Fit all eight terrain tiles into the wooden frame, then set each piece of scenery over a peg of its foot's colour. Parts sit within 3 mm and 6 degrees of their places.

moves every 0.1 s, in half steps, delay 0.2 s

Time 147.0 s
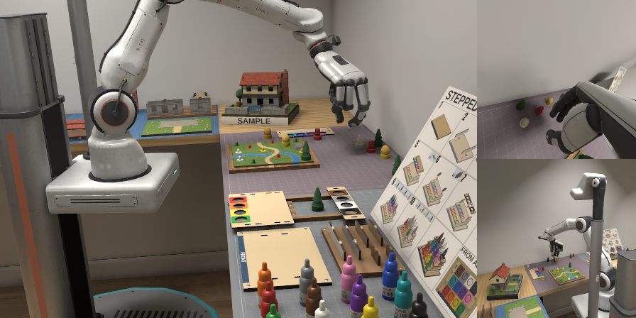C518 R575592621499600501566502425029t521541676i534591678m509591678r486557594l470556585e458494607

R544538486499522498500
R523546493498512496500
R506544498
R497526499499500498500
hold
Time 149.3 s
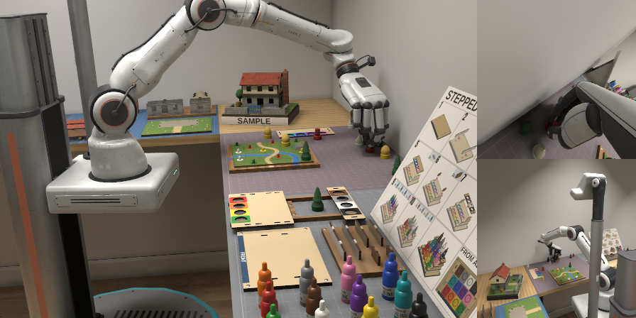C518 R591608618500600501543501410008t521550677i534578678m509581678r486557594l470556584e479512613

Rt501509497i498495498r500500496l501501496
R497494499r500500496
R497470497r500501496l500501497
R490444498500498500500r499501496l500501497
R463430489500496500500
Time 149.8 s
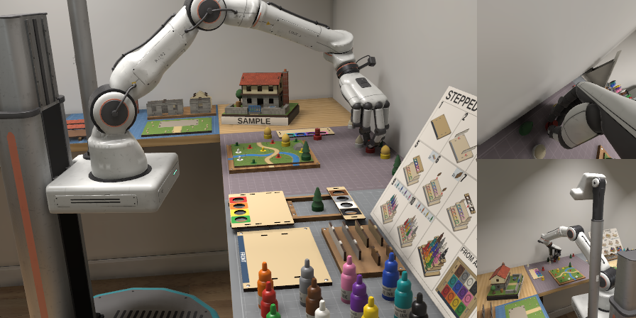C518 R591608618500600501543501410006t522551676i534578678m509580677r486557587l470557578e479512613

R430436483500494500500r499501496l500501497
R404460477500494500500
R390488474500494500500
R383500473501492502500r500502498l500501498
R380498472499492503500
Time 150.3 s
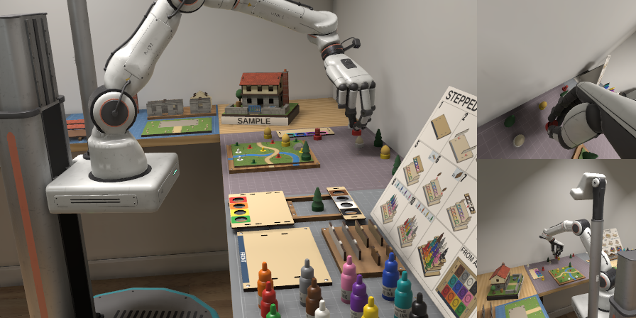C518 R578594615501600501546500411006t522552676i533578678m509580677r486558581l469558574e464498608

R382498471499492503500
R381498473499492503500
R381498473499492503500
R385500474499492503500
R408512477501494502500
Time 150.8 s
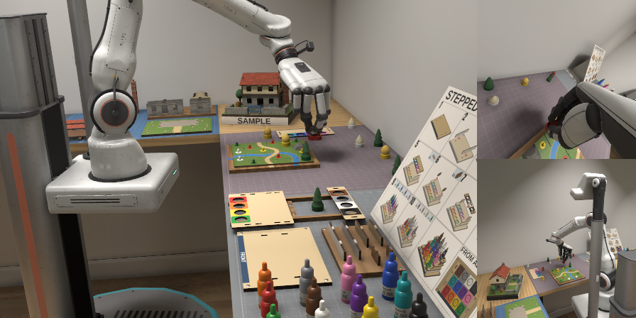C518 R545594607501600501553500415006t522552676i533578678m509580677r486560579l469560572e436485599

R435526484502496504500
R466530490500498504500
R490528496
R500516500
hold
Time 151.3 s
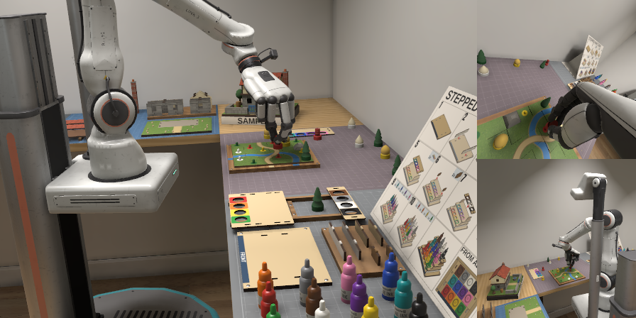C518 R523599602501600501558500418006t522552676i533578678m509580677r486560579l469559572e417482592

hold
hold
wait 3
R500500500
R502504499499500498500
R502506499498500496500
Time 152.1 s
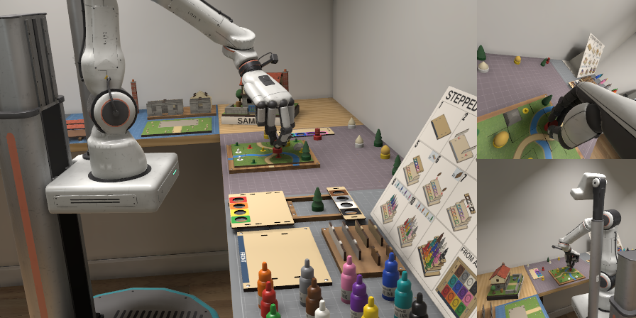C518 R524601602500600501558501418006t522552676i533578678m509580677r486560579l469559572e419482593

R502506499
R499508498
R499508498
R499508498
R499508498
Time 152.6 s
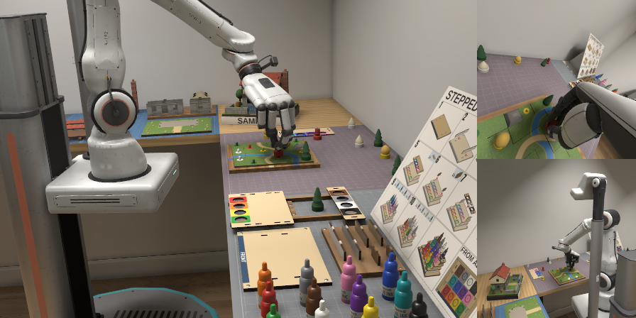C518 R524603602501600500558499418006t522552676i533578678m509580677r486560579l469559572e420482593

R498506496
hold
hold
hold
Rt500504499i500498499m500497499
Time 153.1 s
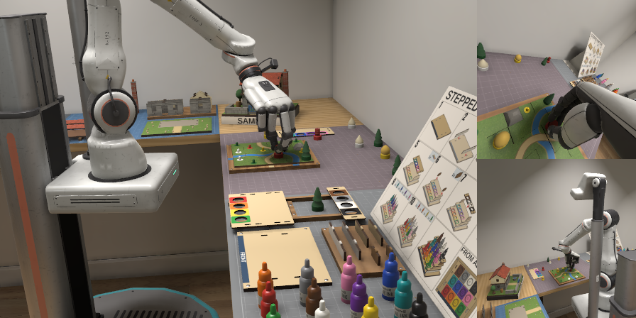C518 R524604602501600500558499418006t522551676i533578678m509580677r486560579l469559572e421482594

Rt500501500i500499500m500499500
Rt500499500i500501500m500501500
Rt500498500i500502500m500502500
Rt500498500i500503500m500503500
Rt500497500i500503500m500503500
Rt500494500i500510500m500507500r500500504l501498505
Rt500495500r500498505l500498505
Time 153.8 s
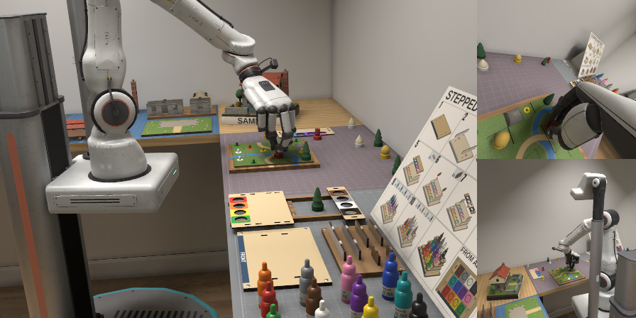C518 R524604602501600500558499418011t521549676i534580678m509582678r486560579l469559572e421482594

Ri500506500r500498510l501497508
Rl500499505
Rl500500504
Rr500500503l501500502
Rr500500503l501500502
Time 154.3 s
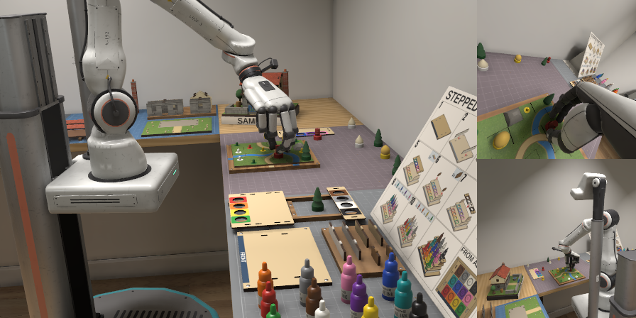C518 R524604602501600500558499418024t521544676i534589678m509589678r486558589l469556580e421482594

Rl501500502
Rr500499502l500500502
R498486501t500494500i500506500m500506500l500499502
R497464499t500492500i500508500m500508500
R514446498l501499501
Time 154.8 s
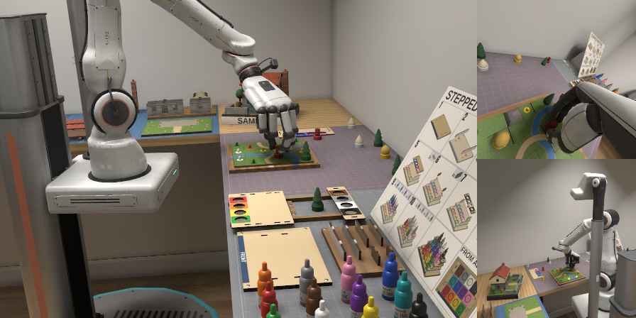C518 R524604602501600500558499418025t521543676i534589678m509590678r486557593l469556583e421482594

R542440498504502498500
R573454498505506496500
R594478498504508494500
R606498500504506494500
R610502498505506491500
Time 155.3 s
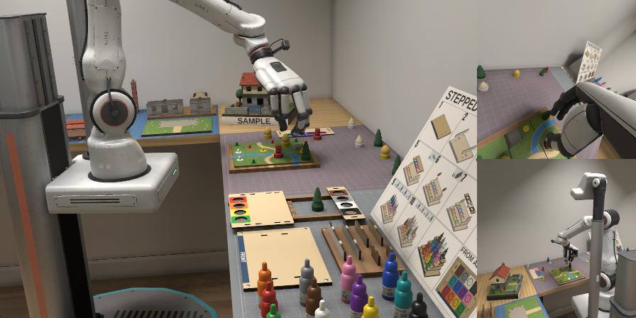C518 R536591602504600502555500417040t521536676i534597678m509597678r486557594l470555585e421482593

R607500497504508490500
R606498500504508490500
R608498499504508490500
R607500497504508490500
R608500499506508489500
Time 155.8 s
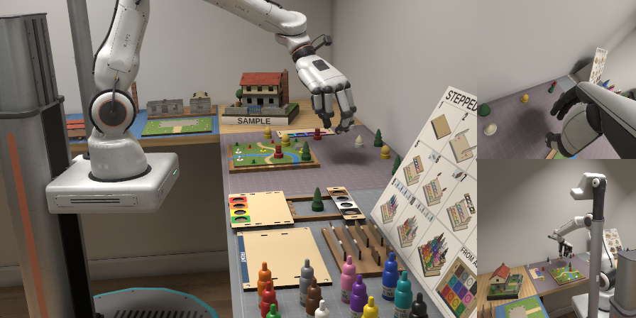C518 R566592603509599506549501413040t521536676i534597678m509597678r486557594l470555585e445487599

R606500500505506487500
R591508499504506490500
R565526499503504492500
R538540497501502493500
R513544499
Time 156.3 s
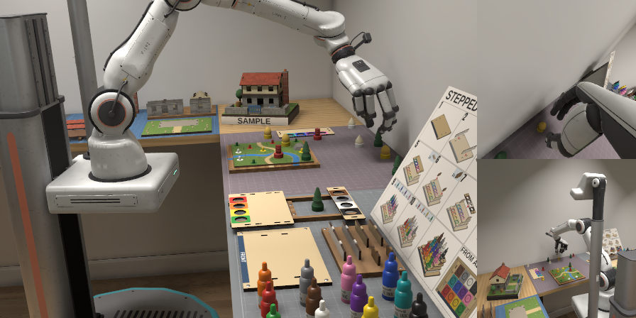C518 R592593603516598509544502410040t521536676i534597678m509597678r486557594l470555585e466499603

R500534500
hold
hold
hold
hold
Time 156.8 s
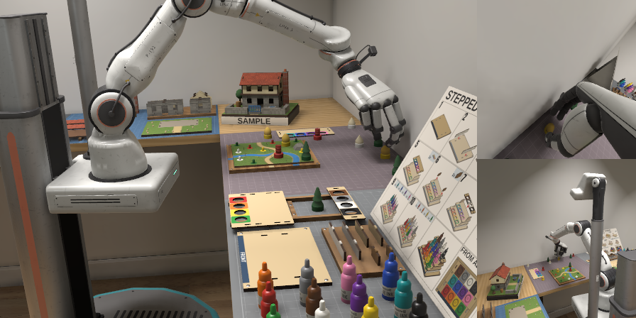C518 R597602603518598510543501410040t521536676i534597678m509597678r486557594l470555585e472503604

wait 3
R499510498t500505500i500495500m500495500
R499524498500502500500
R497530497i500495500
R497526499t500504500i500495500m500495500
R497522499i500495500m500495500
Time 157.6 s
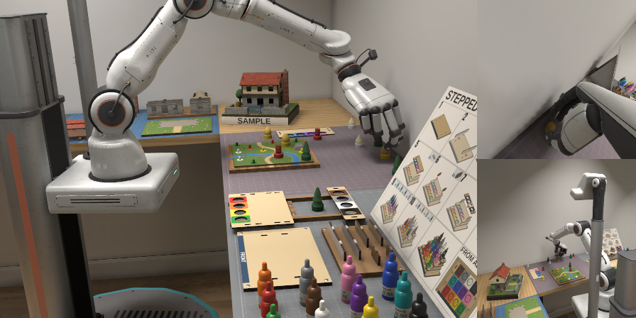C518 R597605603518598510543501410032t521540676i534593678m509593678r486557594l470555585e473504604

R497516499t500503500i500495500m500495500
Rt500503500i500495500m500495500
Rt500504500i500495500m500495500
R499498498i500494500m500495500
Rt500501500i500494500m500495500
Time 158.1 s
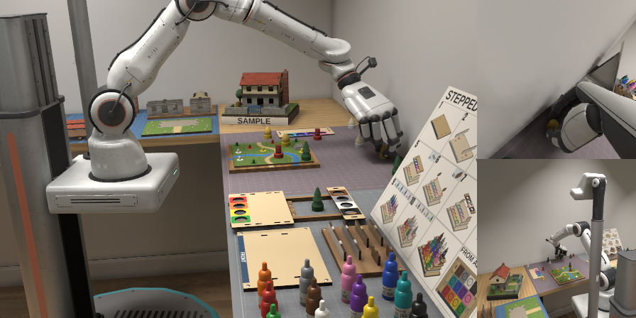C518 R597610603519598510543501410022t521543676i534586678m509587678r486557594l470555585e474505604

Rt500502499i500499499m500499499
Rt500506499i499499499m499499499r500501498l500500498
Rt501511497i499498498m499498498r500500496l501500496
R497498499t501511497i499496498m500496498r500500496
Ri499494498m500495498r500500496l501501496
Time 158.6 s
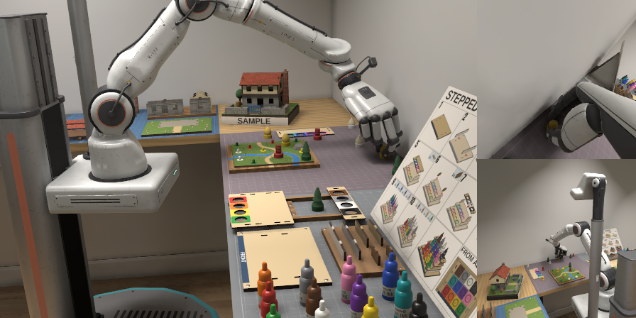C518 R597610603519598510543501410018t521544676i534583678m509584678r486557593l470555584e474506604

Rr500500496l501501496
R497484499r500500496
R496460500i499495499r500501496l500501497
R475444502500496500500r500501496l500501497
R440448507500490500500
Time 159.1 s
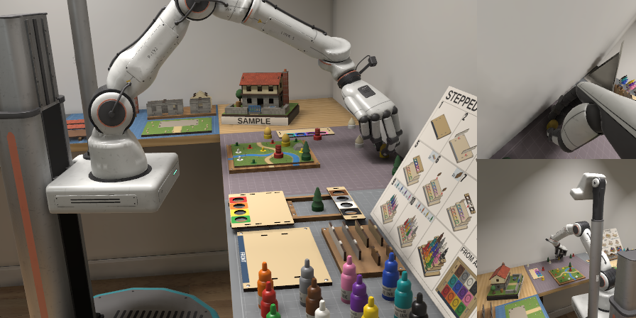C518 R597608603519598510543501409016t522546676i534582678m509583677r486557586l470556578e474505604

R410464513500484500500r499501496l500501497
R394482516500480500500
R388496516500480500500
R388500516501480502500t500509498r500502499l500501499
R388500516502480504500
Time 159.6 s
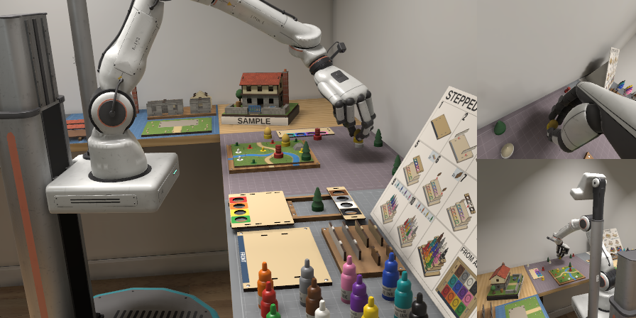C518 R576598606518598512554500416015t522546676i534583678m509583677r486558581l469558573e455492601

R386500517502480504500
R392502516501480502500r499502499
R408504514501482502500
R437510509500488504500
R471520503
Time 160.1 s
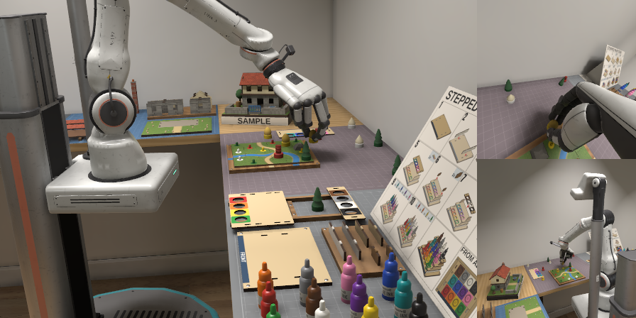C518 R547599611516598515569500427016t521546676i534582678m509583677r486561580l469559573e429483595

R496520500
R500510500
R500500500
hold
hold
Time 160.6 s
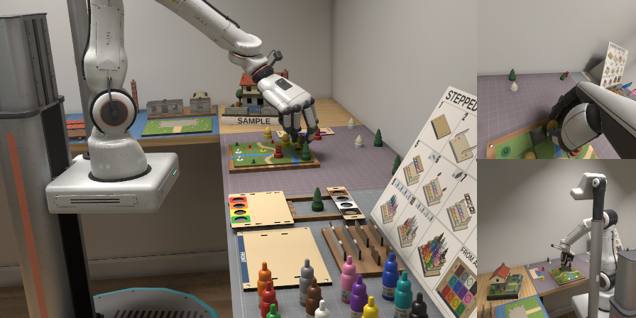C518 R541602612514598515571501430016t521546676i534582678m509583677r485561580l469559572e424482594

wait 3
R499502498502500499500
R501506497504500498500
R501508497504500498500
R501508497
R499510498
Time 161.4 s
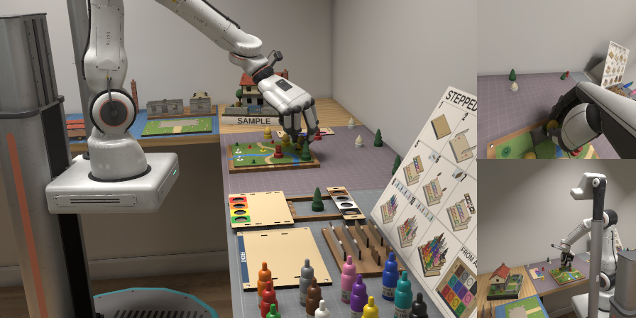C518 R541603612514598516571501430016t521546676i534582678m509583677r485561580l469559572e424482594

R499510498
R499506498
R499502498
hold
hold
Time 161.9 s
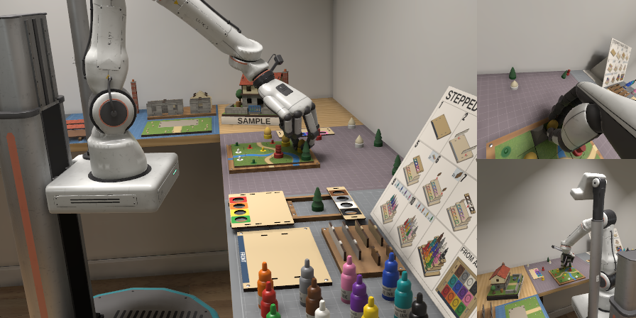C518 R541606612514597517571502430016t521546676i534582678m509583677r485561580l469559572e426483595

Rt500505499i499498499m500498499
Rt499500500i500499500m500499500
Rt500499500i500501500m500501500
Rt500498500i500502500m500502500
Rt500498500i500503500m500503500
Rt500497500i500503500m500503500
Rt500494500i500510500m500508500r500497504l501498503
Rt500496500m500508500r501496505l501496505
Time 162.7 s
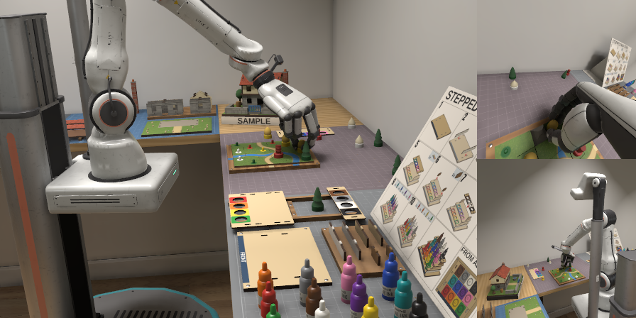C518 R541606612515597517571502430020t521543677i534584678m509585678r485561580l469559572e426483595

Rr500497509l501497508
Ri500502500r500499506l500499505
Rl501500503
Rr500500503l501500502
Rr500500503l501500502
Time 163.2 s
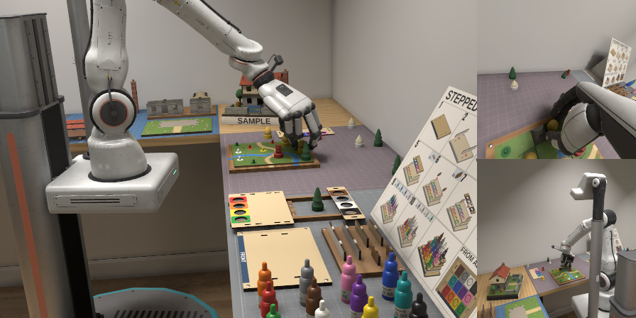C518 R541606612515597517571502430034t521539677i534594678m509594678r486557588l469555580e426483595

Rr500500503l501500503
Rr500500503
R500486500t501497500i500503500m500503500l500500502
R503464501
R524458510497500503500r500500501l500500501
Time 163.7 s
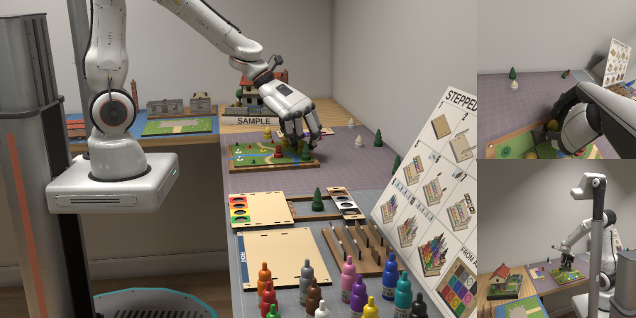C518 R541606612515597517571502430034t521538677i534594678m509594678r486557592l470555583e426483595

R561472527494500507500t500499500
R588488541490500508500
R597496546489500509500
R597498546489500509500
R599498546490498508500
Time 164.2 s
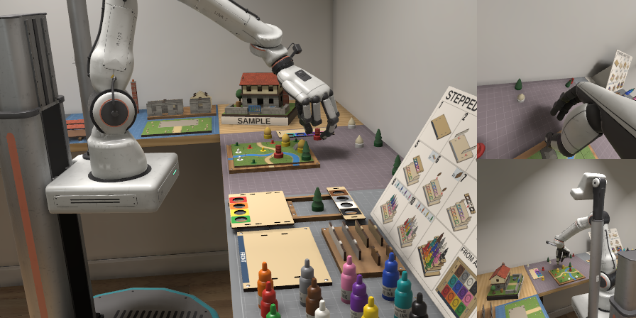C518 R556599618509599512571502430040t521536677i534597678m509597678r486557594l469555585e435484598

R596498545490498506500
R594496544492500506500
R575504534493500503500
R542518517
R515520505499500498500
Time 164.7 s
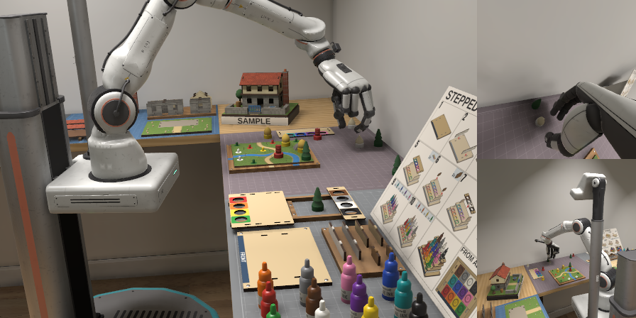C518 R579599630500600503571502430040t521536677i534597678m509597678r486557594l469555585e462498610

hold
hold
hold
hold
hold
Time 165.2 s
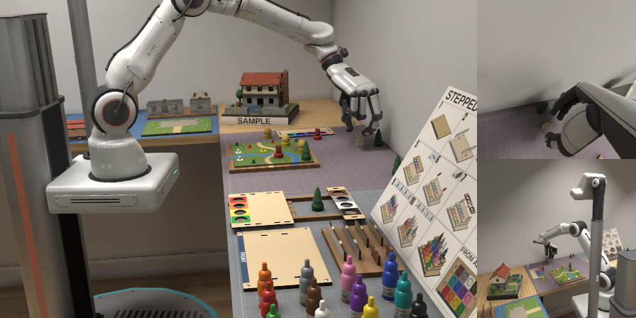C518 R585602632499600501571501430040t521536677i534597678m509597678r486557594l469555585e469503613

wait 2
R497510499t500505500i500495500m500495500
R497522499
R497530499t500505500i500494500m500495500
R497528499t500504500i500494500m500495500
R497522499t500504500i500494500m500495500
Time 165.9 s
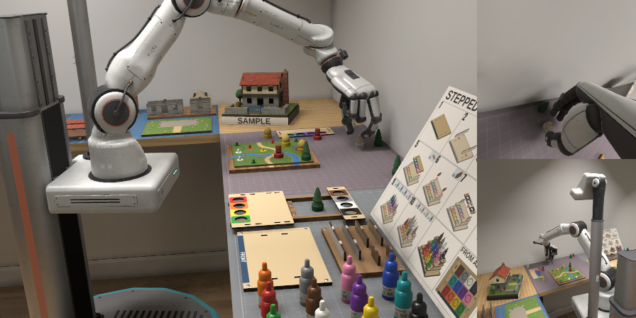C518 R585605632499600501571501430033t522539677i534594678m509594678r486557594l469555585e469504614

R499514498t500504500i500494500m500495500
Rt500504500i500494500m500495500
Rt500504500i500494500m500495500
Rt500504500i500494500m500495500
Rt500501500i500498500m500499500
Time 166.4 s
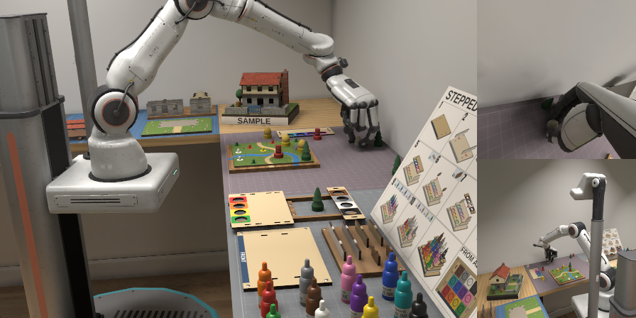C518 R585611632499600501571501430020t522545677i534585678m509586678r486557594l469555585e471505614

Rt500505499i499498499m500499499r500500499l501500499
Rt500509497i499497498m500497498r500500496l501501496
Rt501511497i499495498m500496498
Rt501509497i499496498r500500496l501501496
R497494499t501509498i499495499m500495499r500500496l501501496
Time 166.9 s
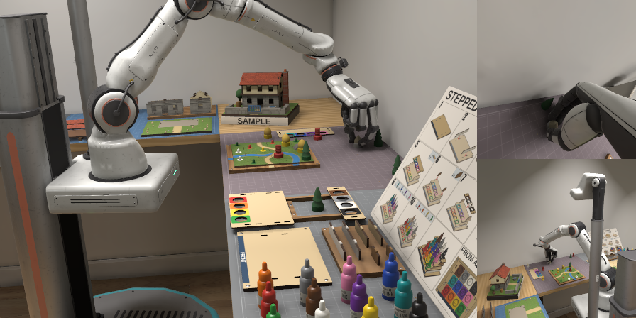C518 R585611632500600501571501430016t522546677i534582678m509584678r486557593l470555583e470505614

R497472499m500495498r500500496
R495446498r500501496l500501497
R482420492499502498500i499494498r500501496l500501497
R462412486500508500500
R431440474500516500500t501511497m499495498r499501496l500501497
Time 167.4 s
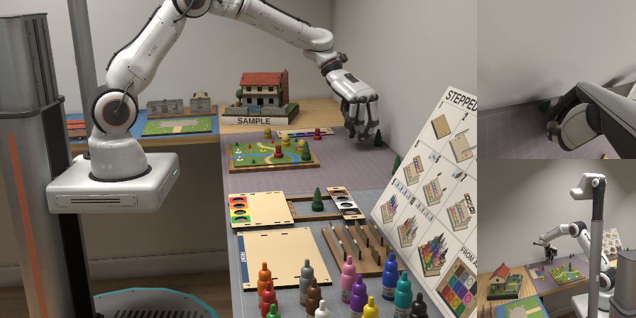C518 R585607632500600501571501430015t522547677i534582679m509584678r486557587l470557578e469503614

R405478464501522502500l500501497
R393498460501524502500r499501497
R388500460499524503500r500502498l500501498
R387500458499526503500
R390500459499526503500
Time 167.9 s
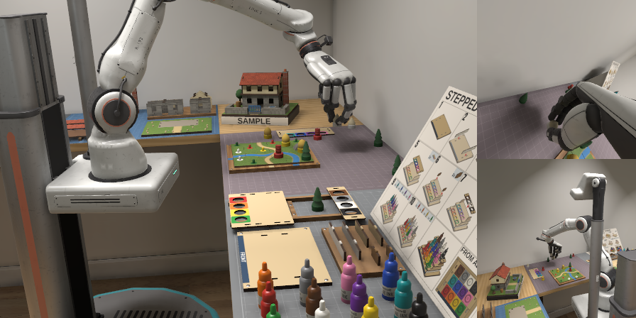C518 R568592626501600501561500421015t522547677i534581678m509584678r486559581l469559573e452492608

R389500457499526503500
R390502459500526504500
R388502460500526504500
R390500459500524504500
R390500459500524504500
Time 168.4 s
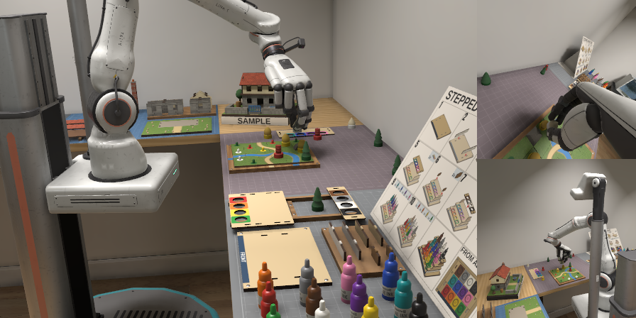C518 R539592615502600501541500409015t522547677i534581678m509584678r486560580l469560572e433484600

R390502459500526504500
R395504461499526503500
R404510466497522503500
R434530475498516505500
R469550487500508504500
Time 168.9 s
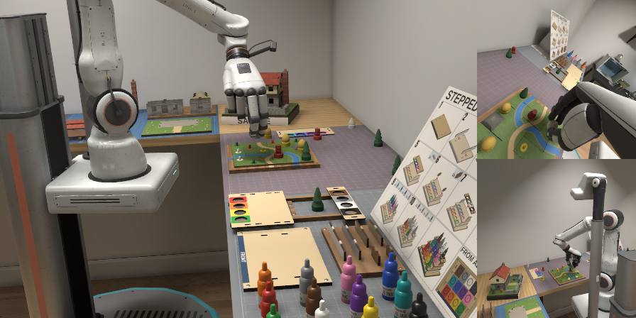C518 R509592604502600501519501402015t522547677i534581678m509584678r486560580l469560572e413482590

R490548496
R497532497
R499514498
hold
hold
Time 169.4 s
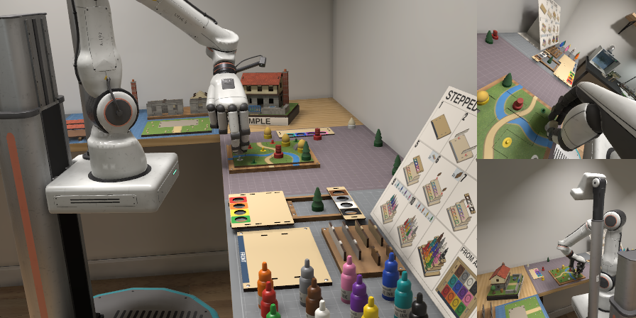C518 R497602600501600500509500400015t522547677i534581678m509584678r486560580l469560572e413482590

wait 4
R502502499
R504504498504500498500
R502506499
R499506498
R499508498
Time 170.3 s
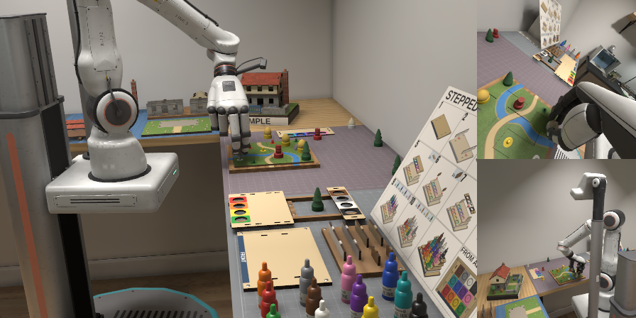C518 R498604600501600501510501400015t522547677i534581678m509584678r486560580l469560572e413482590

R499508498
R499508498
R498508496
R498506496
hold
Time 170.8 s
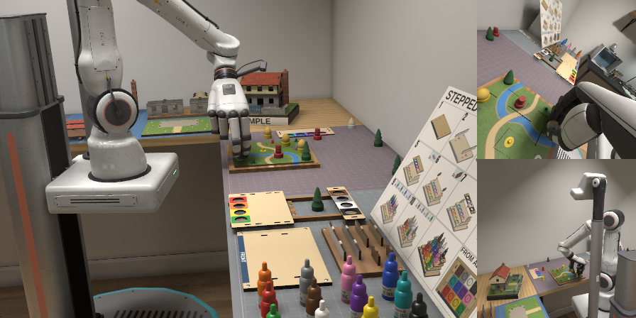C518 R498606600501600502509502400015t522547677i534581678m509584678r486560580l469560572e414482591

hold
R500500500
hold
hold
hold
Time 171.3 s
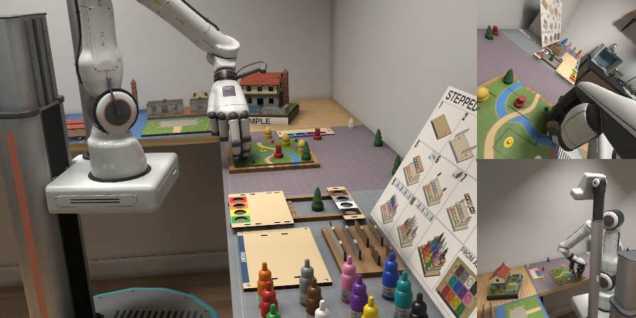C518 R498607600501600502509502400015t522547677i534581678m509584678r486560580l469560572e415482591

Rt501505499i499497499m500498499
Rt500501500i500499500m500499500
Rt500499500i500501500m500501500
Rt500499500i500502500m500502500
Rt500498500i500503500m500503500
Rt500497500i500503500m500503500
